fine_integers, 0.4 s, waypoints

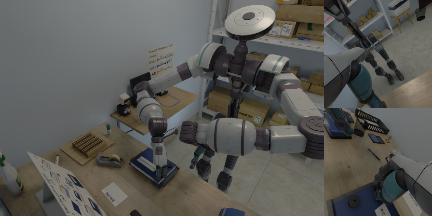R 646 -46 80, 0 0 -100, 75 66 0, 13, tips 15 40 152, 34 71 154, 9 76 154. L 476 85 160, -1 0 -100, 100 3 -1, 119, tips 21 38 137, 30 -152 137, 6 -153 139. Base. Camera 1176 430 916, -63 -57 -52, -67 74 1
64613,-4592,8014,-12893,-28630,37,1305,1543,4041,15224,3415,7147,15376,941,7625,15433,47635,8527,15970,-21832,-22536,141,11900,2147,3756,13706,2973,-15231,13741,567,-15318,13855,0,0,0

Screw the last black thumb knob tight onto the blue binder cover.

64696,-4798,7915,-12562,-28723,60,20,1779,4383,15180,3369,7008,15285,987,7430,15384,47683,8483,15923,-21826,-22527,148,11900,2193,3712,13632,2983,-15313,13766,544,-15381,13869,2,-5,2
